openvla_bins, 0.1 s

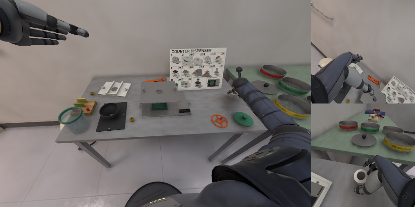R 568 -77 774, 4 19 98, 100 5 -5, 48, tips 15 3 124, 15 90 125, 6 44 74, -10 40 66, -22 39 60. L -216 -189 279, 55 -21 81, 79 43 -43, 96, tips 15 12 123, 21 -106 124, 4 -106 125, -13 -107 122, -28 -104 102. Base. Head -21 47. Camera 567, 0 -68 -73

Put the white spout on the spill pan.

128 129 130 128 128 128 128 128 128 128 128 128 128 128 128 128 128 128 128 128 128 128 128 128 128 128 128 128 255 128 128 128 128 128 128 128 128 128 128 128 128 128 128 128 128 128 128 128 128
